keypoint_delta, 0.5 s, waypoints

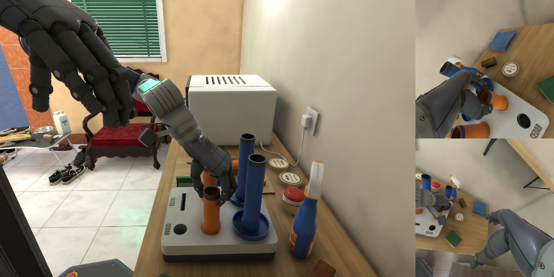R -146 76 248, 0 100 0, 97 0 -25, 96, tips 15 -12 123, 21 106 124, 4 106 125, -13 107 122, -28 104 102. L 9 332 401, 1 100 1, -92 1 40, 30, tips 14 -23 124, 24 -68 125, 6 -68 126, -10 -43 56, -22 -41 51. Base. Camera 488, 0 43 90, 100 0 0

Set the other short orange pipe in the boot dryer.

R500500500t500500500r500500500 L500498501493500503508500497t500505500i500495500m500495500r500501500l501501500 B500500500
